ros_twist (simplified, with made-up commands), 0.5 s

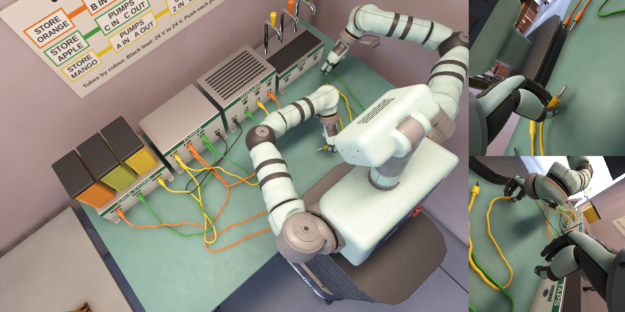R 451 -300 148, 11 1 -99, 1 100 2, 20, tips 12 23 104, 18 55 105, 4 55 105. L 263 -126 34, -6 -9 -99, 89 -45 -1, 9, tips 13 -28 104, 18 -50 105, 4 -49 106. Base. Camera 49 362 1104, 36 -17 -92, -64 -76 -10

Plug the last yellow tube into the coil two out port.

right_twist: {linear: {x: 0.000, y: 0.000, z: 0.000}, angular: {x: 0.00, y: 0.00, z: 0.00}}
right_gripper: {position: 0.020}
right_thumb: {thumb_x: 0.000, thumb_y: 0.000, thumb_z: 0.000}
right_index: {index_x: 0.000, index_y: 0.000, index_z: 0.000}
right_middle: {middle_x: 0.000, middle_y: 0.000, middle_z: 0.000}
left_twist: {linear: {x: -0.006, y: 0.027, z: 0.000}, angular: {x: 0.01, y: 0.00, z: -0.71}}
left_gripper: {position: 0.000}
left_thumb: {thumb_x: 0.000, thumb_y: 0.000, thumb_z: 0.000}
left_index: {index_x: 0.000, index_y: 0.000, index_z: 0.000}
left_middle: {middle_x: 0.000, middle_y: 0.000, middle_z: 0.000}
cmd_vel: {linear: {x: 0.000, y: 0.000}, angular: {z: 0.000}}
